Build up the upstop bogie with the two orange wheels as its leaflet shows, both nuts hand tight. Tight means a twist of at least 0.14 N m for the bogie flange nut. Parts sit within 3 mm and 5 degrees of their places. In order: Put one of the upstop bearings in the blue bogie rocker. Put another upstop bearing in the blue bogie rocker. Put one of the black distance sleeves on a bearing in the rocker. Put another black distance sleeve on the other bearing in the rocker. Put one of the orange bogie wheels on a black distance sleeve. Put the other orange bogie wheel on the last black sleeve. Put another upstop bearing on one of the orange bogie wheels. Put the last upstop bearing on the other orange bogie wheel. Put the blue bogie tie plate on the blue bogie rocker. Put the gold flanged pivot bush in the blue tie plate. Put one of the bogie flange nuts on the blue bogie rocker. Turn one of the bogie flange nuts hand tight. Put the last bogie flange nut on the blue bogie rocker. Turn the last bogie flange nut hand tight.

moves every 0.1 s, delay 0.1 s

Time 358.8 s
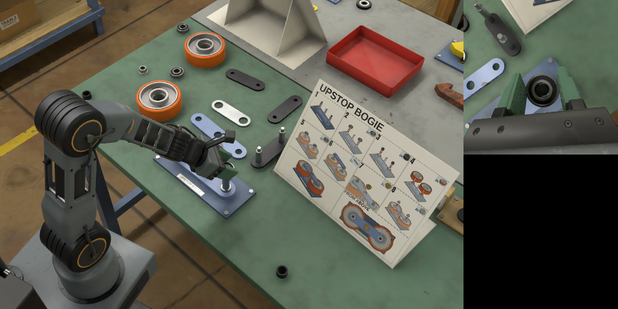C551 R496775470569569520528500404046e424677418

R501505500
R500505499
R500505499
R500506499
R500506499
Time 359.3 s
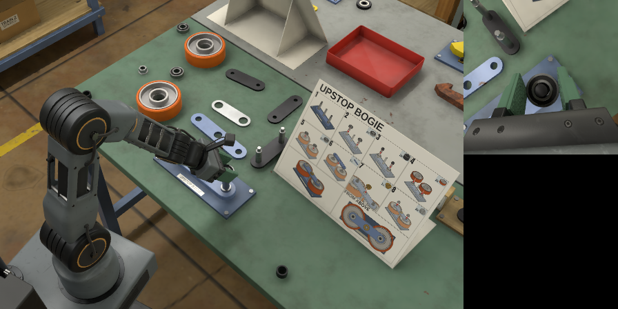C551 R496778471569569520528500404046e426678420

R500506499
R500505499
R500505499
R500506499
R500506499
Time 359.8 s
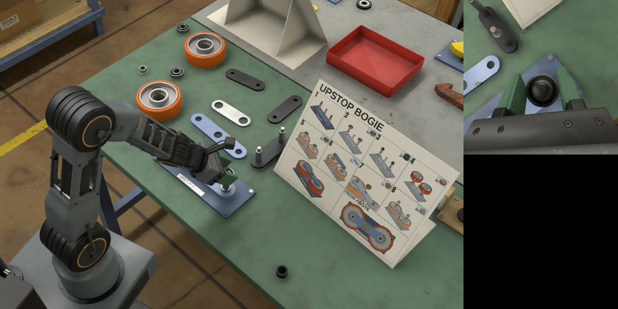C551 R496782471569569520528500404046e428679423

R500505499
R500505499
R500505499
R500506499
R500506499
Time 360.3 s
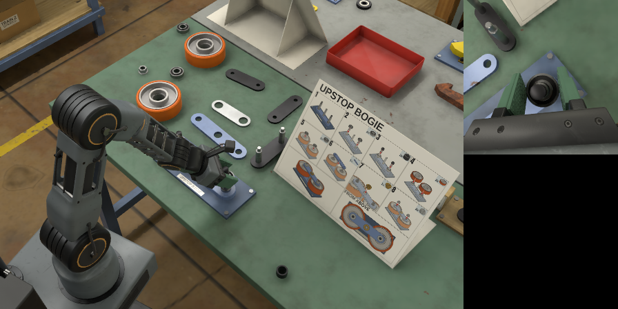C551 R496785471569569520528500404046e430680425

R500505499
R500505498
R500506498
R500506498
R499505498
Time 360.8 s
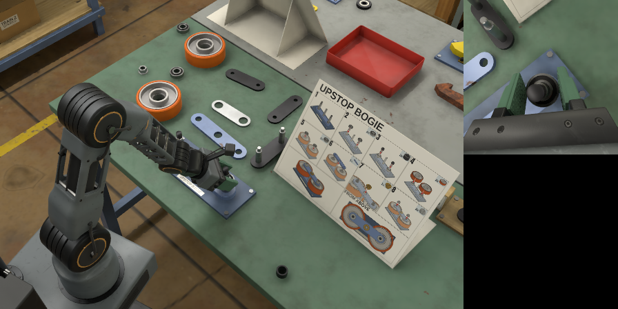C551 R496788471569569520528500404046e432681427

R499506498
R500506498
R500505498
R500503498
hold
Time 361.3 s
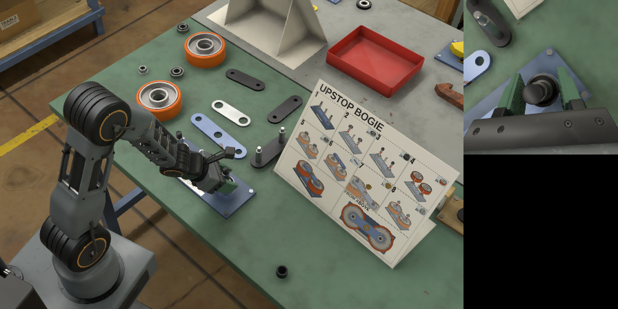C551 R496790471569569520528500404046e434682429

hold
hold
R500500500500500500500
hold
hold
R500499499
R500499499500500500515
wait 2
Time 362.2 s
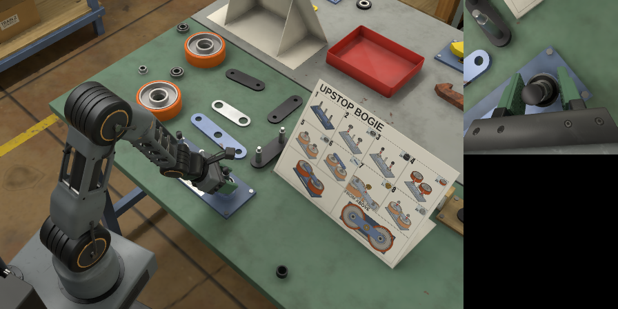C551 R496790471569569521528500404050e434682429

hold
R500500500
hold
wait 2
R495493498
R491484497
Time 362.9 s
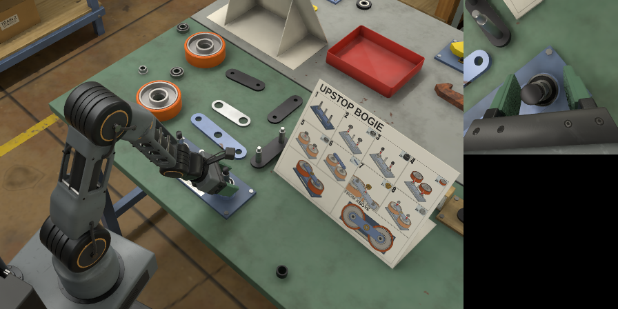C551 R496790471569569520528500404061e433681428

R488474496
R488468497500501500491
R491462497
R497458497500501500500
R508461486500505500500
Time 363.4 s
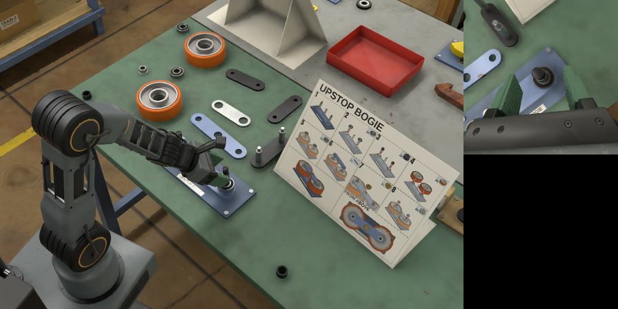C551 R490773468570569519527500404061e418675412

R517469473500510500500
R524482463500514500500
R528494456499517500500
R530500453499517500500
R529501452499517500500
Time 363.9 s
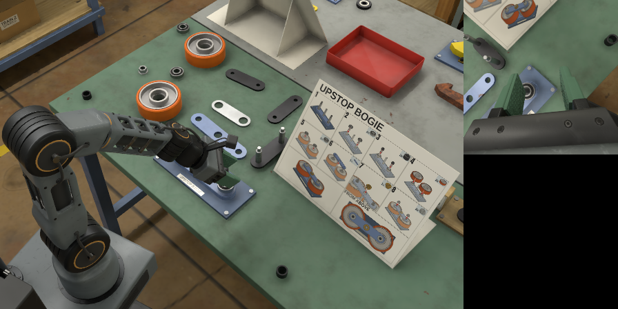C551 R503762447572570501501500400052e414674406

R528502453499517499500
R528504454500516499500
R527513455500515500500
R526522458499515500500
R523530463499513500500
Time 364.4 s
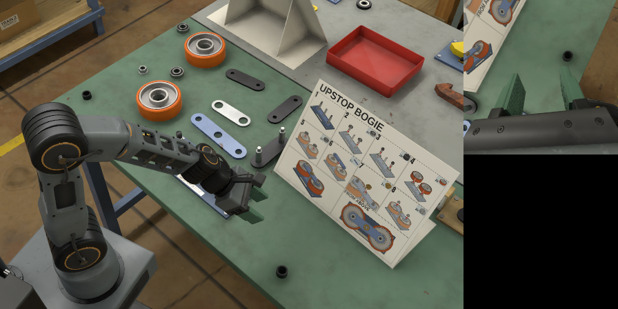C551 R517766424569570482474500403052e425676409

R519536469499510500500
R516539475500508500500
R514537482500505500500
R509530489
R506521495500501500500
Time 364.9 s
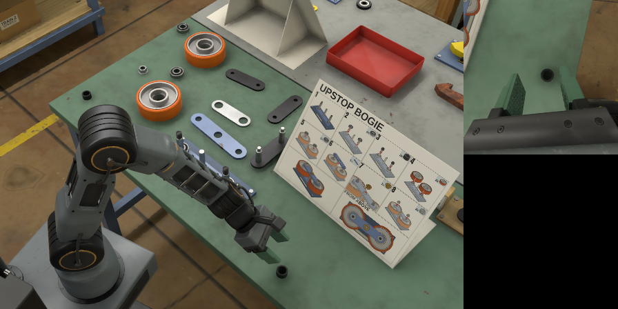C551 R527786410566570471460500408052e445682412

R503512499
hold
hold
hold
R504507497
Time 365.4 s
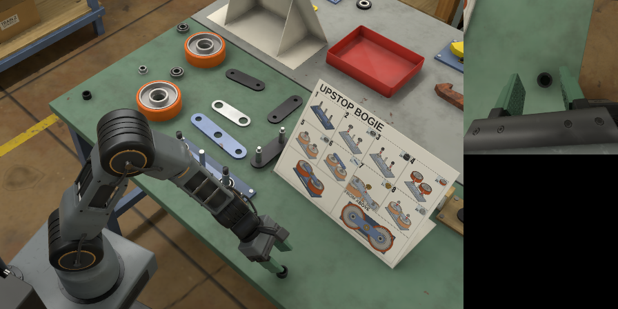C551 R528789409566570471460500409052e448684412

R508513495
R508517496
R506519497
R504518498
R502514499
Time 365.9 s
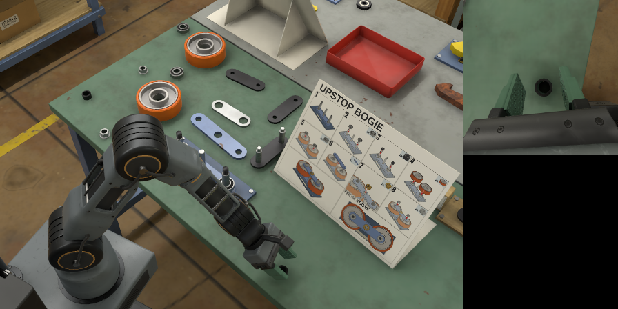C551 R531797408566570471460500408052e457690413

R500507499
hold
hold
R500500501500500500464
hold
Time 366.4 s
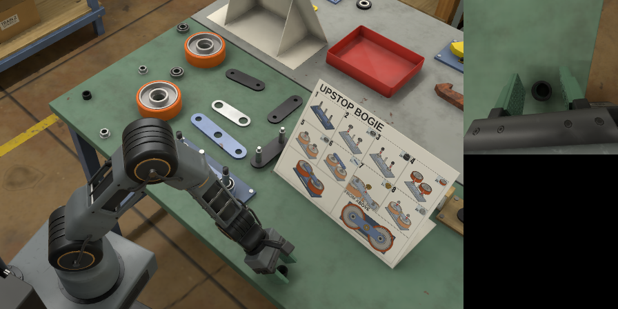C551 R532800407566570471460500408052e458691413

R500500500
hold
hold
hold
hold
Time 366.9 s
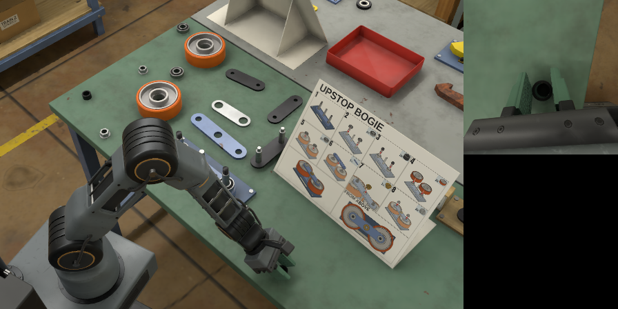C551 R532800407566570471460500408028e458691413

hold
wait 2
R500490501
R498480503
R492474509500498500500
R485473518500495500500
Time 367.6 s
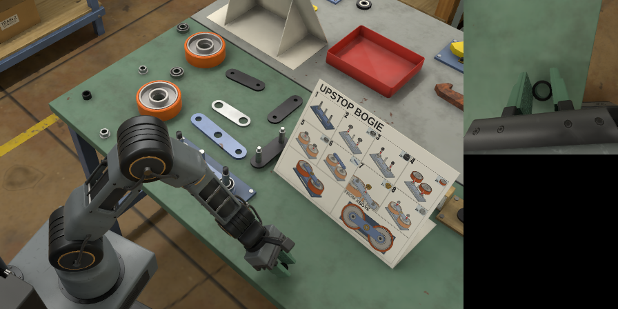C551 R530792409566570472461500408028e452686413

R477478529500492500500
R471483536500490500500
R469487539500488500500
R468488540500488500500
R468488541500487500500
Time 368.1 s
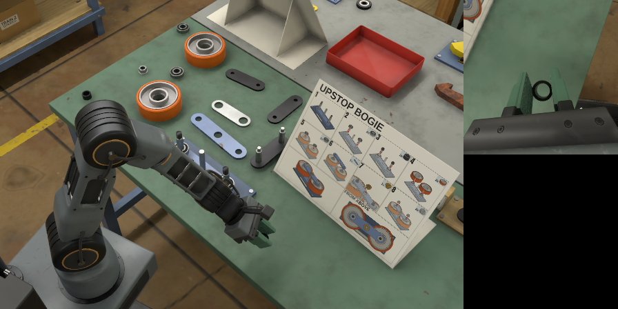C551 R514783429570569485479500402028e435679415

R467487541500486500500
R468487540500486500500
R468488540500485500500
R467488542501484501500
R468488541501484501500
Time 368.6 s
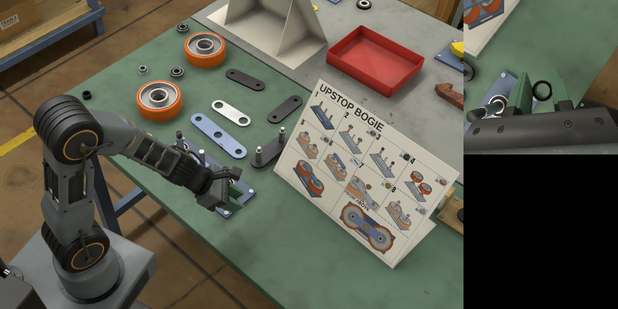C551 R496775451572569504506500400028e420675412

R468488541500484500500
R468487542500484500500
R467486542500484500500
R467487541501484500500
R467487542501484500500
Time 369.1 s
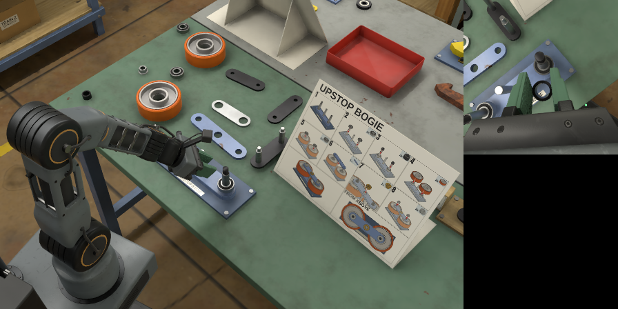C551 R477768474568569525535499406028e414674408

R467487542500484501500
R467487543500484501500
R471489542501486500500
R486496541501491500500
R501504537500495500500
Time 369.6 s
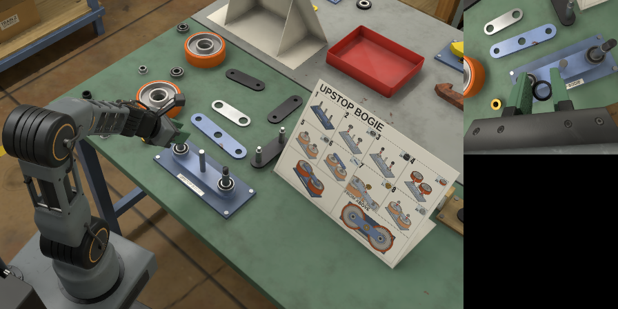C551 R462763494560569541557500417028e414675412

R505512524
R502515509
R501510502
hold
hold
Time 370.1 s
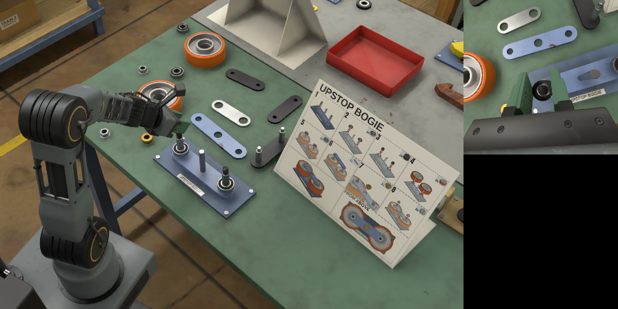C551 R463768503558569542559500419028e416676421

hold
R499501500
R499503500
R499505501
R499505501
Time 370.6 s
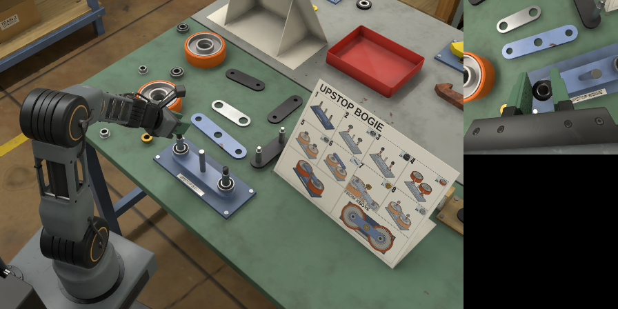C551 R463770503559569542559500419028e417677422

R499505500
R500505500
R500505500
R500505500
R500505500
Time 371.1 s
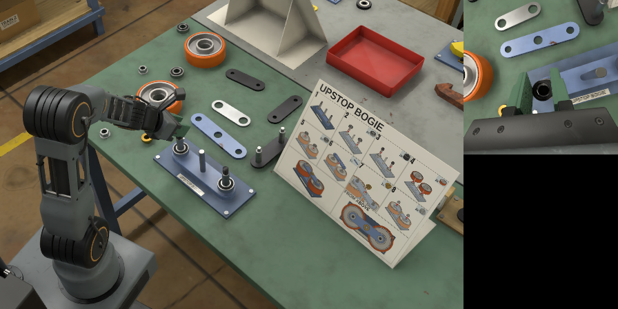C551 R463772503559569542559500419028e417677424

R500505500
R500505499
R500505499
R500505500
R500505500
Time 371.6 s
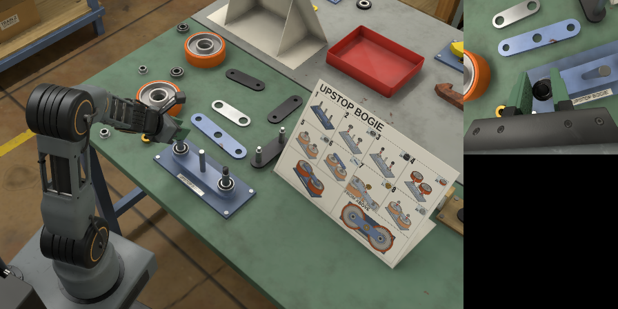C551 R463775503559569542559500419028e418678426

R500505500
R500505500
R500506500
R500505499
R500505499
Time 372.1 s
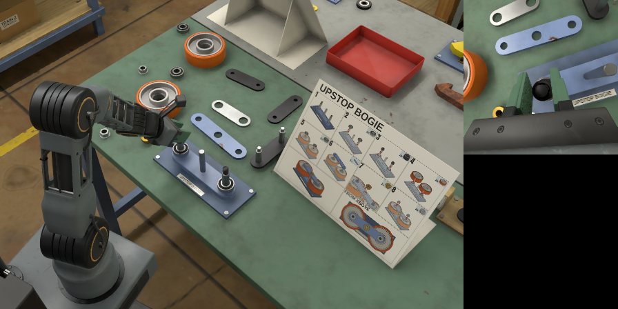C551 R463778503559569543559500419028e419679429

R500505500
R500506500
R500505500
R500505500
R500505499
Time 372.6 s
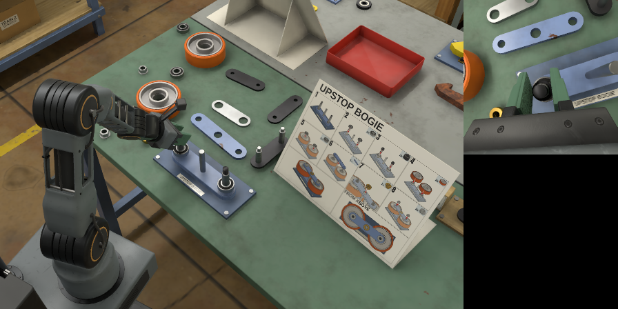C551 R463781503559569543559500419028e419680431

R500505499500500501500
R500505500
R500505499
R500505499
R500505499
